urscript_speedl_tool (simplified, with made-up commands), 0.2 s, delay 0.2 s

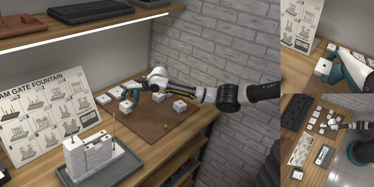R -19 680 902, -26 93 -26, -71 0 70, 49, tips 15 15 124, 23 79 125, 6 79 125, -10 42 57, -22 42 51. Base. Camera 1575, 3 56 83, 100 -6 0

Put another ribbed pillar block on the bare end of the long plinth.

speedl(in_tool([0.151, -0.069, -0.089, 0.00, 0.00, 0.05]), a=5)
rq_move(166)
set_thumb([0.000, 0.000, 0.000])
set_index([0.000, 0.000, 0.000])
set_middle([0.000, 0.000, 0.000])
set_ring([0.000, 0.000, 0.000])
set_little([0.000, 0.000, 0.000])
set_base([0.000, 0.000, 0.00])
